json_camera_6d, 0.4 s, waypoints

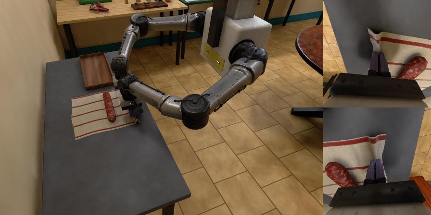R -203 -81 1147, -1 74 67, 95 -21 25, 2. L -145 26 1030, -1 74 68, -94 22 -25, 3. Camera 738, 1 -74 -68
{"right": {"position": [-0.203, -0.081, 1.147], "rotation": [-0.325, -0.641, 0.696, 0.946, -0.212, 0.247], "gripper": 0.002}, "left": {"position": [-0.145, 0.026, 1.030], "rotation": [0.331, 0.639, -0.694, -0.944, 0.218, -0.249], "gripper": 0.003}}

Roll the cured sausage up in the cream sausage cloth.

{"right": {"position": [-0.210, -0.093, 1.132], "rotation": [-0.324, -0.638, 0.699, 0.946, -0.211, 0.246], "gripper": 0.000}, "left": {"position": [-0.152, 0.013, 1.015], "rotation": [0.324, 0.639, -0.698, -0.946, 0.213, -0.244], "gripper": 0.005}}
